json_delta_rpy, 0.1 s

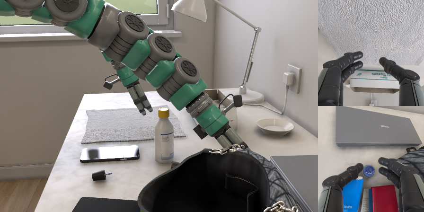R 871 -526 46, 44 -55 -71, -52 -80 30, 31, tips 0 -24 145, 12 23 146, -12 24 146. L 807 -111 66, 40 -14 -91, 34 94 0, 33, tips 0 26 146, 12 -24 147, -12 -25 147. Camera 407 -1041 390, 41 86 -30, 90 -44 -2

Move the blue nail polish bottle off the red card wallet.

{"right": {"position": {"x": 0.2, "y": -0.4, "z": -2.5}}}
